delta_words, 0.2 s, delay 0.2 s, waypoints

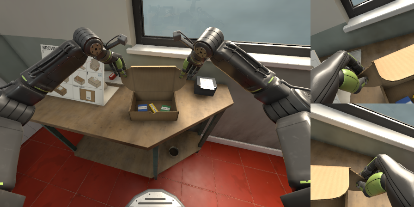R 134 277 497, -29 95 15, 41 -2 91, 0, tips 15 36 123, 21 47 125, 5 48 123, -12 47 121, -27 49 109. L -153 278 507, 26 96 8, 7 7 -100, 0, tips 16 -38 122, 21 -50 124, 6 -49 124, -13 -48 121, -27 -49 109. Base. Head 0 44. Camera 461, 0 69 72, 100 0 0

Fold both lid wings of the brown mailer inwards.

R left 13 up 2 near 12 tipaway 1 cw 18 tipleft 6t504529486i498482490m500494497r501497499l500500500 L right 1 down 1 tipaway 0t504468482i498521489m499511494r501505498l500500500 B500500500
